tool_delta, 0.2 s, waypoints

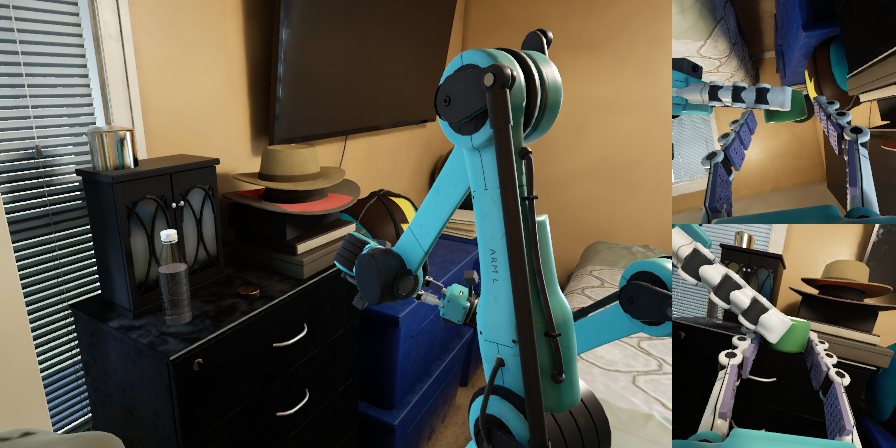R 146 425 973, -88 -25 41, 42 0 91, 50. L 131 403 958, 37 47 80, -91 0 42, 73. Camera 498, 0 29 96, 100 0 0

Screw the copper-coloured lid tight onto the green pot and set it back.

R500500500500500501487 L496503480500500500505
